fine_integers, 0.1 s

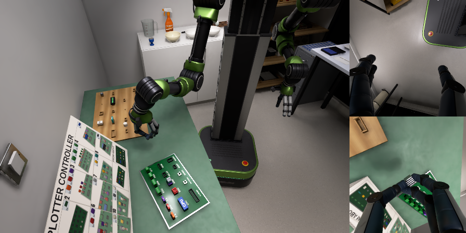R 531 -440 952, 3 18 -98, -8 98 18, 0, tips 0 -8 143, 12 15 147, -12 -7 140. L 164 221 832, 37 0 -93, -93 0 -37, 126, tips 0 75 145, 12 -74 147, -12 -74 147. Base. Camera 1067 -227 1594, -71 -13 -69, -14 99 -4
53057,-44012,95179,-1195,30925,2771,0,0,-844,14259,1151,1528,14744,-1151,-679,13966,16380,22061,83245,-20149,20178,-3821,12610,0,7518,14543,1152,-7407,14654,-1151,-7407,14654,0,0,0

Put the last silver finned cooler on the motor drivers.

60763,-38996,95190,-1733,30917,2926,0,0,728,13465,1152,-1267,13346,-1152,-1000,13772,16372,22059,83243,-20153,20183,-3815,12610,0,7519,14542,1151,-7410,14652,-1151,-7410,14652,3,0,1
